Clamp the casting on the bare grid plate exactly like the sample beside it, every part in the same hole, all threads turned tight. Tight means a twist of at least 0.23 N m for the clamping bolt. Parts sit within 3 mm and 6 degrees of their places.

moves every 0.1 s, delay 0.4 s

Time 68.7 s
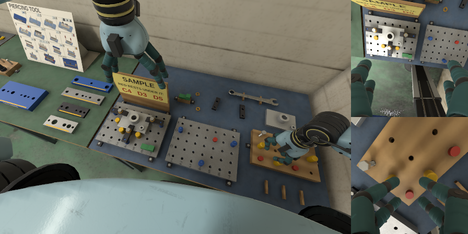C561 R603636287506600503545500411028t519478631i519522631m481522631r481478631e631551223 L479565315500600500599500486112t519566631i519434631m481434631r481566631e406526298

R523518489
R511515495
hold
hold
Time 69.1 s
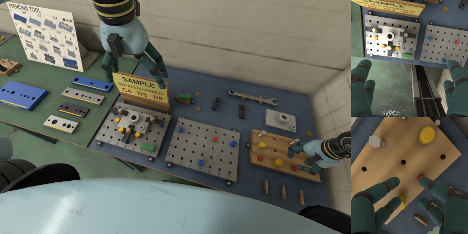C561 R623638280506600503545500410028t519478631i519522631m481522631r481478631e629547211 L479565315500600500599500486112t519566631i519434631m481434631r481566631e406526298

hold
hold
hold
hold
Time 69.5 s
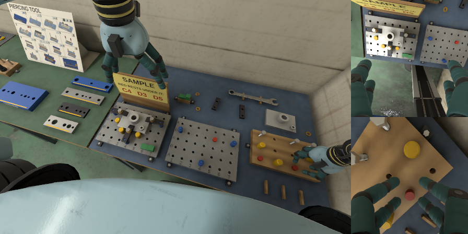C561 R629644277506600503544500410028t519478631i519522631m481522631r481478631e629547211 L479565315500600500599500486112t519566631i519434631m481434631r481566631e406526298

hold
R498499500
hold
R498499499
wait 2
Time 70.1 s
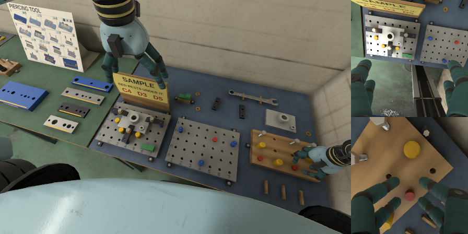C561 R629644277507600503544500410028t519478631i519522631m481522631r481478631e629547211 L479565315500600500599500486112t519566631i519434631m481434631r481566631e406526298

R499505498
R499511498
R499514498
R499513498
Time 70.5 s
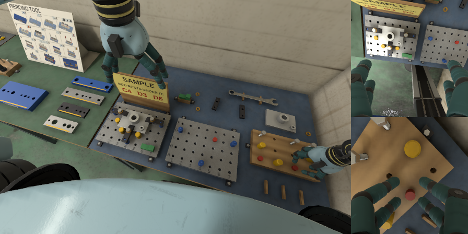C561 R629644277507600503544500410028t519478631i519522631m481522631r481478631e629547211 L479565315500600500599500486112t519566631i519434631m481434631r481566631e406526298

R499508499
hold
R499500499
Rr500499500
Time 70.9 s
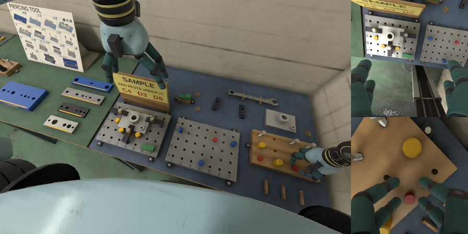C561 R629647277507600503544500410028t519478631i519522631m481522631r481478631e629548213 L479565315500600500599500486112t519566631i519434631m481434631r481566631e406526298

hold
Rt500506500i500496500m500495500r500505500
hold
Rt500506500i500496500
Rt500504500i500496500m500495500r500505500
Ri500496500m500495500r500504500
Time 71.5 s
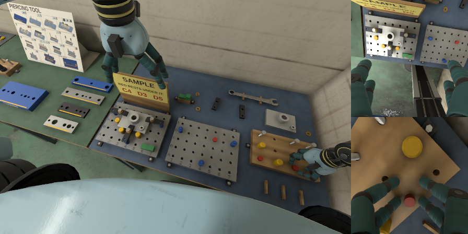C561 R629649277507600503544500410028t519478631i519522631m481522631r481478631e629548214 L479565315500600500599500486112t519566631i519434631m481434631r481566631e406526298

Rt500502499i500498499m500497499r500503499
Rt500506498i500493498m500492497r500508497
Rt500509497i500489496m500486495r500513495
Rt500507497i500490496m500487495
Ri500494498m500488496r500511496
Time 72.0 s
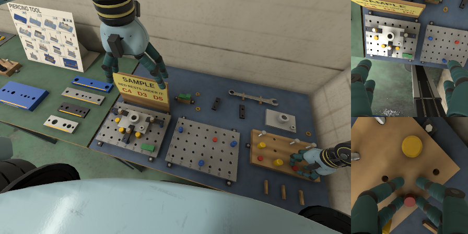C561 R629649277507600503544500410014t519485631i519516631m481518631r481483631e629548214 L479565315500600500599500486112t519566631i519434631m481434631r481566631e407526298

Rt500493502i500506503m500498500r500501500
Rm500497501r500501501
Rr500502501
hold
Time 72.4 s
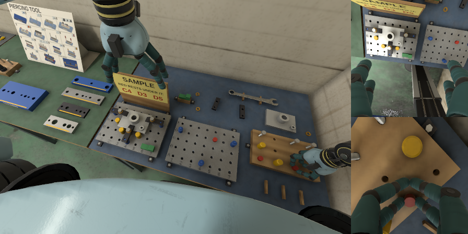C561 R628649277507600503544500410000t519493628i519507627m481516631r481485630e629548214 L479565315500600500599500486112t519566631i519434631m481434631r481566631e407526298

R499499499m500496500r500504500
R500491499m500496499
R499480500m500495499
R494470501m500495498r500505498
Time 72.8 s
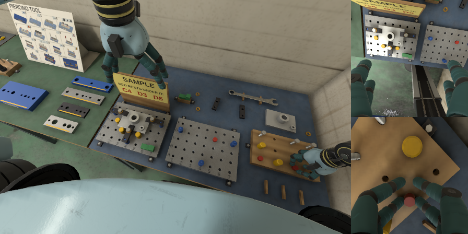C561 R629649277507600503544500410010t519486631i519513630m481516632r481484632e629548214 L479565315500600500599500486112t519566631i519434631m481434631r481566631e407527298

R486466503r500506498
R470469509m500494498
R456476516
R445486521m500494497r500507497
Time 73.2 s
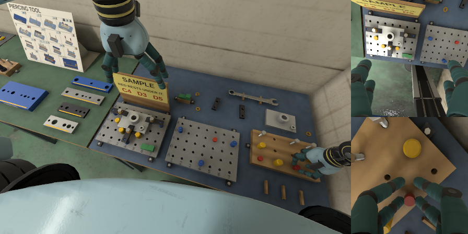C561 R628644277507600503544500410011t519486631i519514631m481516632r481483633e629547212 L479565315500600500599500486112t519566631i519434631m481434631r481566631e406526298

R440494522m500493497
R439498522
R438499522500500501500r500507497
R439499521m500492497r500508497
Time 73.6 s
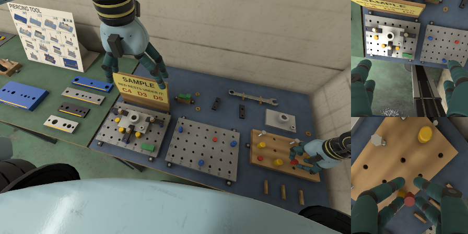C561 R617634281507600503544500410011t519486631i519514631m481516632r481484632e629546211 L479565315500600500599500486112t519566631i519434631m481434631r481566631e407526298

R439499521
R439499521e491519559
R438500521m500491497e485519562
R439499522r500509497e479518562
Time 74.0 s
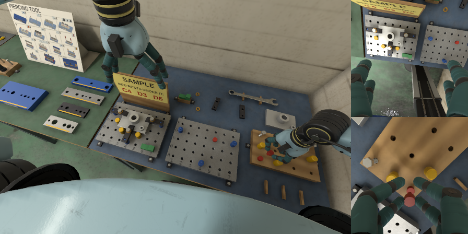C561 R596634289507600503544499410011t519486631i519514631m481516632r481484631e631552225 L479565315500600500599500486112t519566631i519434631m481434631r481566631e406526298

R439499522e473516561
R439499522
R439500521m500490496r500510496
R439501521
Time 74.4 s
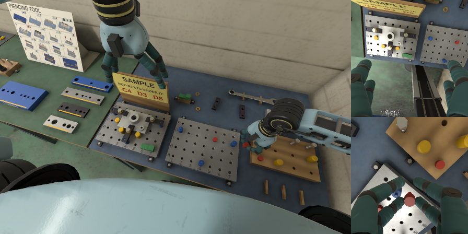C561 R574633297507600503544499410011t519486631i519514631m481516631r481484631e628558245 L479564315500600500599500486112t519566631i519434631m481434631r481566631e407526298

R441504520
R448513518m500489496r500510496
R457521514r500511496
R473524508
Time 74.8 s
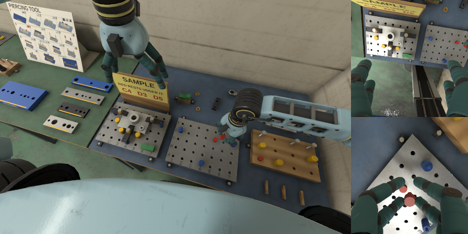C561 R552634305507600503544499410011t519486631i519514631m481516631r481484631e617564267 L479564314500600500599500486112t519566631i519434631m481434631r481566631e407526298

R487521504
R497514500m500488496
Rr500512496
R501501499
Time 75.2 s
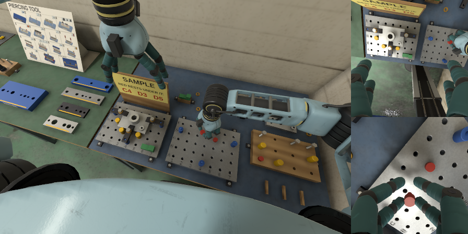C561 R534639311507600502544499410011t519486631i519514631m481516631r481484631e602570280 L479565314500600500599500486112t519566631i519434631m481434631r481566631e407526297

hold
Rm500487496
Rr500513496
Rm500487495
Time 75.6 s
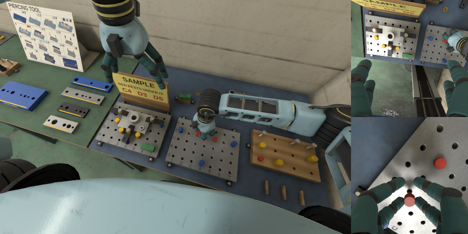C561 R532643312507600503544500410011t519486631i519514631m481516631r481484631e598573282 L479564314500600500599500486112t519566631i519434631m481434631r481566631e407526298

R501500499m500487495
R502500498r500514495
Rm500486495
hold
Rm500486494r500514494
Rr500515494
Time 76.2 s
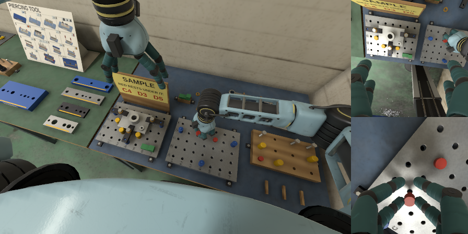C561 R532643312506600503544500410011t519486631i519514631m481515632r481484632e598573282 L479565314500600500599500486112t519566631i519434631m481434631r481566631e407526298

hold
R500500499
R499502499501500499500m500485494
R498504499501500498500
R498505499r500516493
R499505499
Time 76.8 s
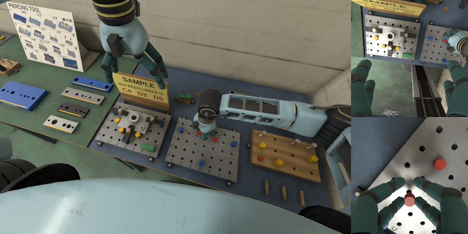C561 R533643312506600503544500410011t519486631i519514631m481515632r481485632e598573282 L479565314500600500599500486112t519566631i519434631m481434631r481566631e407526298

R500506499m500484493
R501506499
R500506499r500516493
R500506499
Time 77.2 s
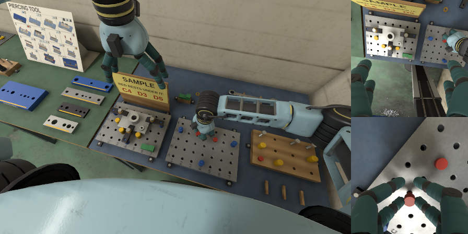C561 R532645312508600504544500410011t519486631i519514631m481515632r481485632e597574282 L479565314500600500599500486112t519566631i519434631m481434631r481566631e407526298

R500506499
R501505499r500517493
Rm500483493
hold
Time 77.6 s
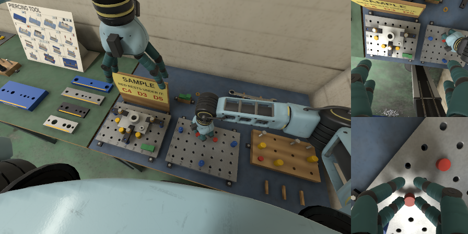C561 R532647312508600504544500410011t519486631i519514631m481515631r481485631e597575282 L479565314500600500599500486112t519566631i519434631m481434631r481566631e407526298

Rr500517492
Rm500483492
hold
Rt500491500i500509500m500491494r500508494
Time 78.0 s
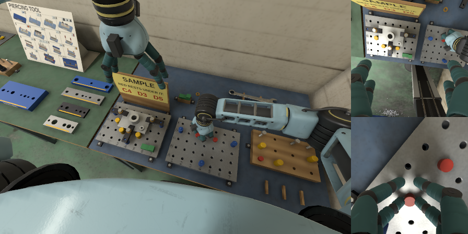C561 R532649312508600504544500410011t519486631i519514631m481515631r481485631e596576282 L479565314500600500599500486112t519566631i519434631m481434631r481566631e407526298

R500500499m500493494r500507494
Rm500494495r500506495
Rm500495496r500505496
Rm500496498r500504498
Rm500497499r500503499
R500494499m500498500r500502500
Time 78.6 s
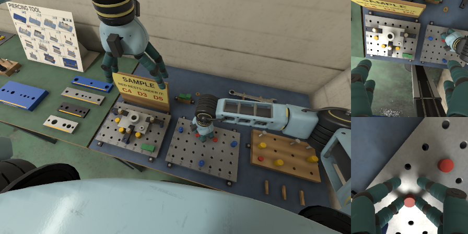C561 R532649312508600504544500410025t519479631i519520631m481516629r481484629e596576282 L479565314500600500599500486112t519566631i519434631m481434631r481566631e407526298

R500485499m500499500r500501500
R507475496501501500500m500500501r500500501
R517469491500503500500m500501501r500499501
R531471485500506500500m500502501r500498501
R544478481499508500500m500503501r500497501
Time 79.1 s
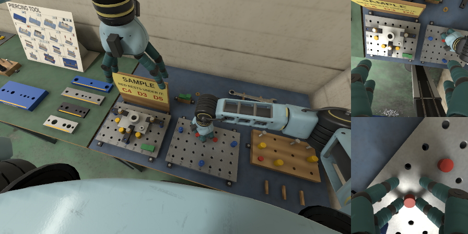C561 R532649312508600504544500410029t519477631i519523631m481517629r481483628e596575282 L479565314500600500599500486112t519566631i519434631m481434631r481566631e407526298

R553488477499510500500m500504501r500496501
R557495475499510500500m500504501r500496501e543484458
R557499474499510500500r500497501
R557500474499510500500
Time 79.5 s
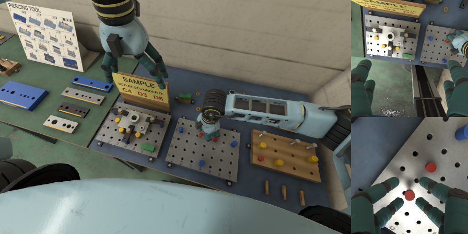C561 R537639310508600504542501409029t519477631i519523631m481518630r481482629e603571279 L479565314500600500599500486112t519566631i519434631m481434631r481566631e407526297

R557500474499511500500
R557500474499511500500
R556500474499511500500
R556502474499511500500
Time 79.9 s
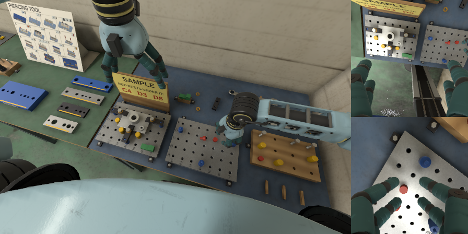C561 R556636302508600503531501405029t519477631i519523631m481521631r481478631e618565265 L479564314500600500599500486112t519566631i519434631m481434631r481566631e407526298

R553506476500510500500
R547511479500509500500
R535516484500506500500
R522518490499504499500
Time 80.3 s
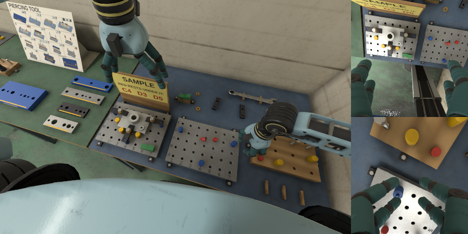C561 R577636293507600502517500402029t519477631i519523631m481522631r481478631e628559244 L479564315500600500599500486112t519566631i519434631m481434631r481566631e407526298

R510515494
hold
hold
hold
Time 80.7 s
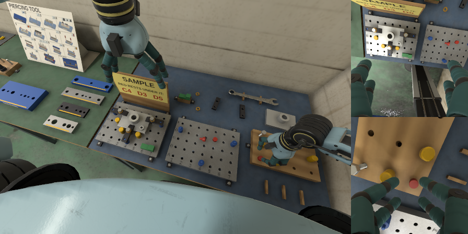C561 R594639286506600501506500400029t519477631i519523631m481522631r481478631e631554228 L479564315500600500599500486112t519566631i519434631m481434631r481566631e406526298

hold
hold
hold
R498499500
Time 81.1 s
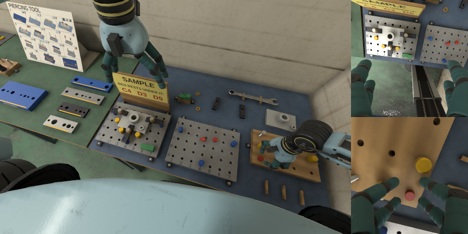C561 R597643285507600500505499400029t519477631i519523631m481522631r481478631e631554227 L479564315500600500599500486112t519566631i519434631m481434631r481566631e407526298

hold
hold
hold
R500505499
R500511499501500500500
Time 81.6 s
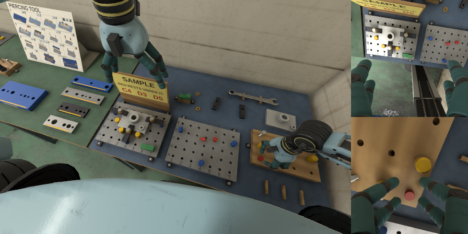C561 R597643285507600500505499400029t519477631i519523631m481522631r481478631e631554228 L479564315500600500599500486112t519566631i519434631m481434631r481566631e407526298

R500514499
R499513499
hold
R499503499
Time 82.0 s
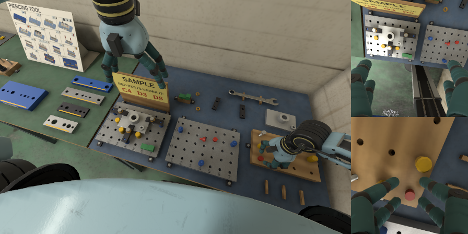C561 R597644285507600500505500400029t519477631i519523631m481522631r481478631e631554228 L479564315500600500599500486112t519566631i519434631m481434631r481566631e407526298

hold
hold
Rt500504500i500496500m500496500r500504500
hold
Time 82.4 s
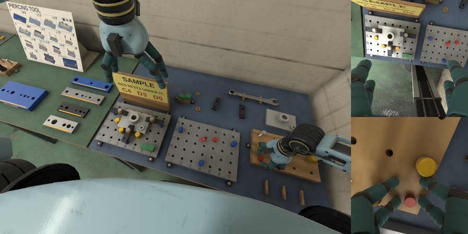C561 R597648285507600501505500400029t519477631i519523631m481522631r481478631e631556230 L479564315500600500599500486112t519566631i519434631m481434631r481566631e407526298

Rt500504500i500496500r500505500
Rt500504500i500496500m500496500r500505500
Rt500504500i500496500m500496500r500505500
Rt500504500i500496500m500496500
Rt500501500i500497499m500496499r500504499
Rt500506497i500489495m500487495r500513495
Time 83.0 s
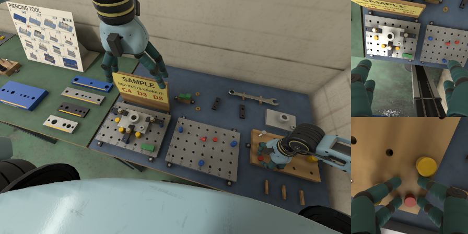C561 R597648285507600501505500400022t519481631i519519631m481519631r481480631e631556230 L479564315500600500599500486112t519566631i519434631m481434631r481566631e407526298

Rt500512494i500481491m500479490r500521490
Ri500482491m500478490r500522490
Rt500507497i500488495m500479491
Rt500502500i500496499m500484493r500516493
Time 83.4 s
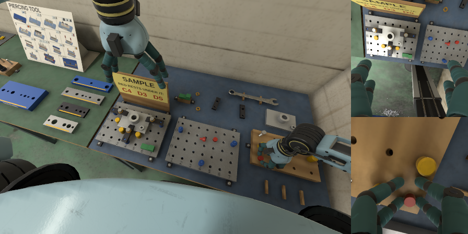C561 R597648285507600501505500400014t519485631i519515631m481517631r481483631e631556230 L479564315500600500599500486112t519566631i519434631m481434631r481566631e407526298

Rt500495502i500506503m500494498r500506498
Rt500492503i500510504m500498500r500502500
Rt500493502r500502499
Rt500501500i500499500m500491497r500509497
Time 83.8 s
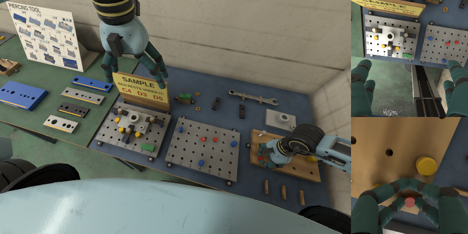C561 R597648285507600501505500400000t519492627i519504625m481515630r481485630e631556230 L479564315500600500599500486112t519566631i519434631m481434631r481566631e407526298

Rt500509497i500488495m500482493r500517493
Rt500514494i500481490m500475488r500525488
Ri500485492m500477489r500523489
Rt500503499i500495497m500482492r500518492
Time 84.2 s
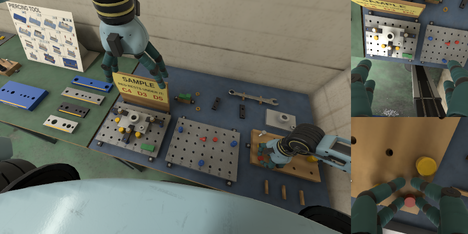C561 R597648285507600501505500400009t519485630i519511629m481517631r481484631e631556230 L479564315500600500599500486112t519566631i519434631m481434631r481566631e407526298

Rt500496502i500505502m500492497r500508497
Rt500492503i500511504m500498499r500502499
R500495499
R500485499t500499500i500502500m500492497r500509497
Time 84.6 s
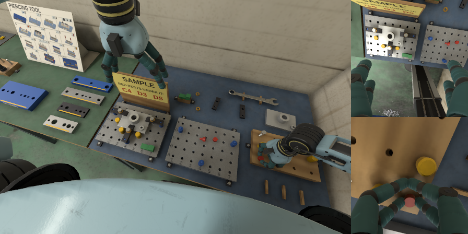C561 R597648285507600501505500400000t519492627i519504626m481515630r481485630e631556230 L479564315500600500599500486112t519566631i519434631m481434631r481566631e407526298

R496477500500502500500t500506497i500491496m500484494r500516494
R488474501500504500500t500512494i500482491m500477489r500523489
R474478504500509500500t500511495i500484492m500476489r500523489
R459484507500514500500t500507497i500490495m500478489r500522489
R447491510500518500500t500500501i500500501m500486494r500514494e496515542
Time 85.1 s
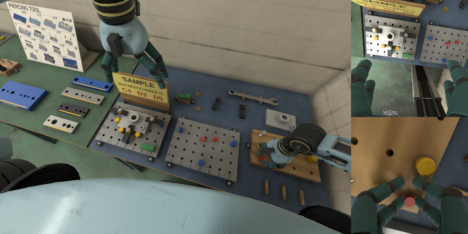C561 R597647285507600501505500400010t519485630i519512629m481517630r481484630e631555229 L479564315500600500599500486112t519566631i519434631m481434631r481566631e407526298

R441496511499520501500t500493503i500510504m500496499r500504499e490518553
R440498511500520500500t500492503i500511504m500498499r500502499
R439499510500521500500i500509503
R439500510500521500500t500502499i500498499m500490496r500510496
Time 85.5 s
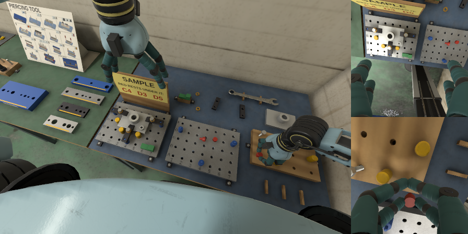C561 R589639286507600500495501400000t519492627i519503625m481515630r481485630e631556232 L479564315500600500599500486112t519566631i519434631m481434631r481566631e407526298

R439501510500521501500t500510496i500486494m500481492r500519492
R441502510500520501500t500516493i500477488m500473487r500527486
R445506509500519501500
R455509507501515501500t500505498i500492496m500478490r500522490
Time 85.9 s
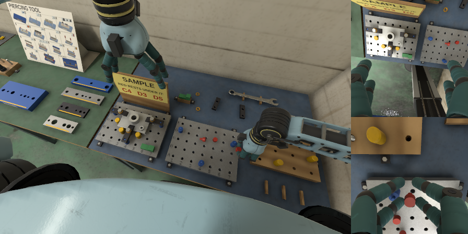C561 R568638290507600498470500405011t519485630i519512629m481517630r481484631e626563251 L479565315500600500599500486112t519566631i519434631m481434631r481566631e407526298

R469513505501510501500t500498501i500502500m500488495r500513495
R483512502501506501500t500492503i500511504m500498499r500503499
Rt500492503i500511504m500498500r500502499
Rt500496501i500506502m500494498r500506498
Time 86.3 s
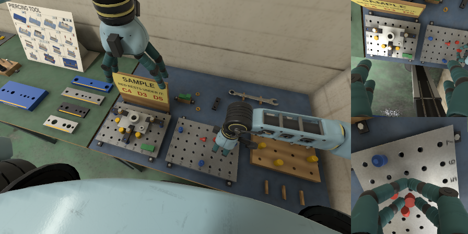C561 R547639294506600496447500415000t519492627i519503626m481515630r481485630e613572268 L479564315500600500599500486112t519566631i519434631m481434631r481566631e407526298

Rt500505498i500493497m500485495r500514494
Rt500513494i500482491m500476489r500523489
Rt500514493i500479489m500473486r500527486
Rt500509496i500486493m500475487r500526487
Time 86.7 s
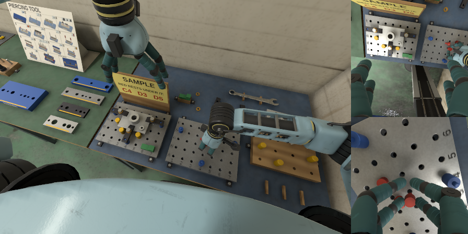C561 R539643295506600496439500421007t519486629i519510628m481517630r481484630e607577273 L479564314500600500599500486112t519566631i519434631m481434631r481566631e407526298

Rt500501500i500497499m500483493r500518493
Rt500495502i500506502m500492497r500508497
R501500498t500491503i500512504m500498499r500502499
Rt500493503
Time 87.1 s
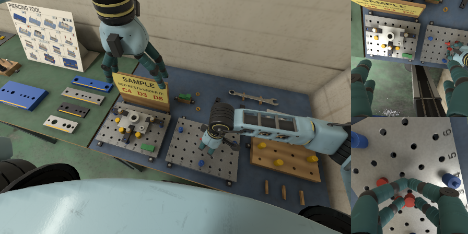C561 R539643295505600496439500421000t519492627i519503625m481515630r481485630e607577273 L479564315500600500599500486112t519566631i519434631m481434631r481566631e407526298

Rt500501500i500500501m500490496r500511496
Rt500510496i500486494m500480491r500521491
Rt500517492i500475487m500471485r500529485
Rt500513494i500481489
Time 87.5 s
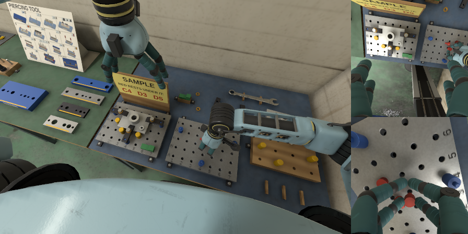C561 R539643295505600496439500421003t519488628i519507627m481516630r481484631e607577272 L479564314500600500599500486112t519566631i519434631m481434631r481566631e407526298

Rt500505498i500492495m500477489r500522489
R500501500499500499500t500498501i500502501m500487495r500513495
R500503500t500492503i500511504m500497499r500503499
R500505500499500499500t500491503i500512504m500498499r500502499
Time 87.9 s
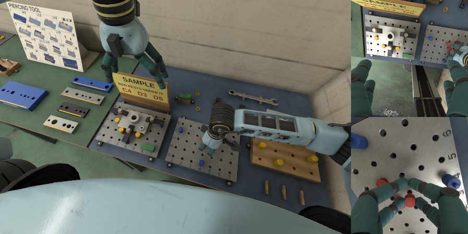C561 R539643295505600496439500421000t519492627i519504625m481516630r481486630e607577272 L479564315500600500599500486112t519566631i519434631m481434631r481566631e407526298

R500506499t500496501i500506502m500494498r500506498e497499503
R500506499t500505498i500493497m500485494r500515494
R500506499t500514494i500481490m500475488r500524488
R500506499t500517492i500476486m500470483r500530483
